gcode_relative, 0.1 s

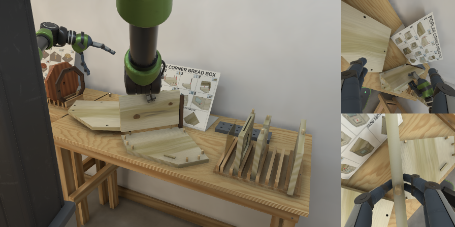R 736 -59 183, 11 -23 -97, -86 -50 2, 14, tips 0 -15 145, 12 16 146, -12 16 146. L 779 186 319, 40 -48 -78, 26 -76 60, 126, tips 0 75 145, 12 -74 147, -12 -74 147. Base. Camera -421 -355 654, 90 15 -42, 18 -98 2

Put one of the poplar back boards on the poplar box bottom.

T1 G91 G1 X0.0 Y0.0 Z0.0 A0.0 B0.0 C0.0 S0.0
